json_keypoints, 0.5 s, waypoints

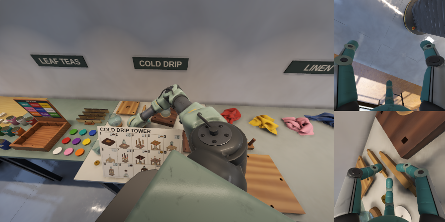R 542 -477 50, 39 -66 -64, -32 55 -77, 37, tips 0 -27 146, 23 13 147, -23 13 146. L 96 539 373, 0 0 -100, 0 -100 0, 142, tips 0 82 147, 71 -41 147, -71 -41 147. Base. Head -57 43. Camera 70 -69 697, 40 -61 -69, -84 -55 0
{"right": {"points": [495.3, -398.0, 127.1, 551.1, -493.2, 72.0, 532.6, -461.4, 28.1], "thumb": [0.0, -26.8, 146.5], "index": [22.7, 13.2, 146.7], "middle": [-23.2, 13.5, 146.4]}, "left": {"points": [95.9, 539.2, 492.9, 95.5, 458.2, 372.8, 95.6, 620.3, 372.9], "thumb": [0.0, 82.0, 146.6], "index": [71.1, -41.1, 146.5], "middle": [-71.1, -41.0, 146.5]}, "base": [0.0, 0.0, 0.000], "head": [-0.991, 0.755]}

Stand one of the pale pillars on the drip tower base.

{"right": {"points": [495.4, -398.7, 98.9, 551.4, -494.1, 44.2, 532.8, -462.1, -0.1], "thumb": [0.0, -27.0, 146.4], "index": [23.0, 13.3, 146.8], "middle": [-23.5, 13.7, 146.4]}, "left": {"points": [96.2, 539.2, 492.8, 95.8, 458.1, 372.9, 95.8, 620.2, 372.8]}}
